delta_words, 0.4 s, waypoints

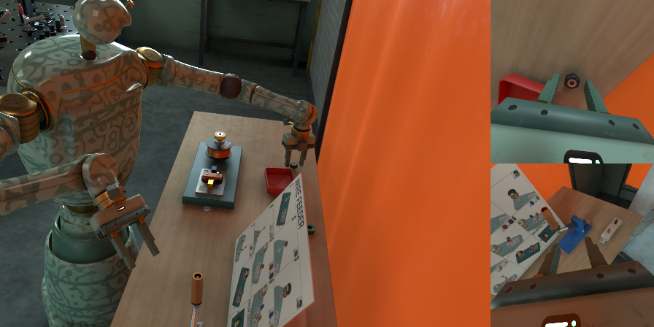R -152 669 652, 57 59 -57, -71 1 -71, 48. L 267 857 1366, -1 100 -1, 96 1 28, 48. Base. Camera 886, 5 54 84, 100 -9 0

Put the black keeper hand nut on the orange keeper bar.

R right 0 L down 10 tipaway 0 B500500500
